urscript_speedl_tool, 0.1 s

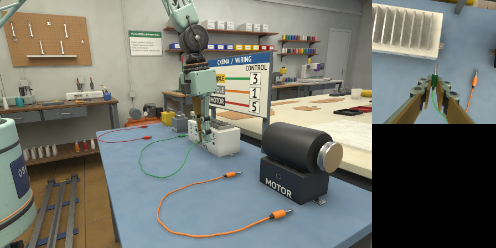R 59 232 742, 9 100 3, 43 -1 -90, 13. Camera 334, -1 24 97, 100 4 0

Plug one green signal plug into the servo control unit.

speedl(in_tool([-0.068, -0.242, 0.001, 0.00, 0.00, 0.00]), a=5)
rq_move(255)
